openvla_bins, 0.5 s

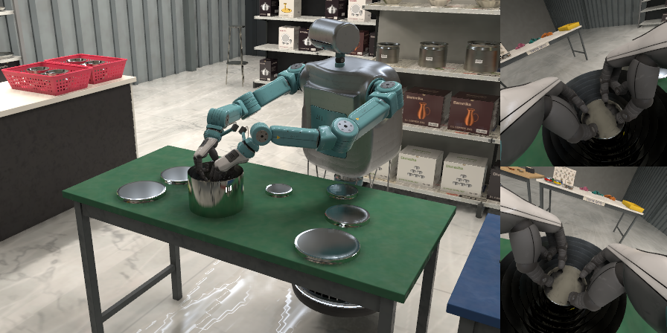R -137 36 1848, 26 97 3, -78 23 -58, 20, tips 16 22 124, 16 70 125, 6 44 74. L -104 51 1808, -25 74 63, 78 -23 58, 14, tips 16 -26 123, 16 -65 124, 6 -44 73. Base. Camera 803, -1 -93 -36

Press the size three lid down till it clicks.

129 140 132 128 128 128 62 128 127 128 128 130 128 128 128 128 128 140 134 128 128 128 72 127 135 130 126 120 130 128 128 130 128 128 128
